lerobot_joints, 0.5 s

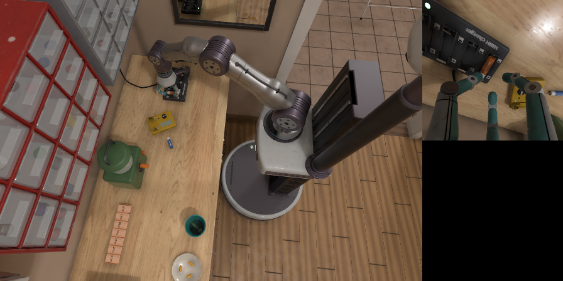R joints 18 57 64 59 -108, 513 -143 72, 0 0 -100, 0 100 0, 36, tips 0 -25 123, 21 12 123, -21 12 123. Torso joints 641. Camera 272 428 996, 5 -37 -93, -99 -11 0
{"j1.pos": 17.6, "j2.pos": 56.7, "j3.pos": 64.2, "j4.pos": 59.3, "j5.pos": -107.6, "grip.pos": 30, "thumb_x.pos": 0.0, "thumb_y.pos": -25.1, "thumb_z.pos": 123.3, "index_x.pos": 21.3, "index_y.pos": 12.3, "index_z.pos": 123.1, "middle_x.pos": -21.4, "middle_y.pos": 12.3, "middle_z.pos": 123.0, "t1.pos": 640.9}

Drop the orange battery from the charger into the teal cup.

{"j1.pos": 17.9, "j2.pos": 57.4, "j3.pos": 63.2, "j4.pos": 59.5, "j5.pos": -107.9, "grip.pos": 30, "thumb_x.pos": 0.0, "thumb_y.pos": -25.1, "thumb_z.pos": 122.5, "index_x.pos": 21.2, "index_y.pos": 11.9, "index_z.pos": 123.1, "middle_x.pos": -21.6, "middle_y.pos": 12.2, "middle_z.pos": 122.9, "t1.pos": 640.9}
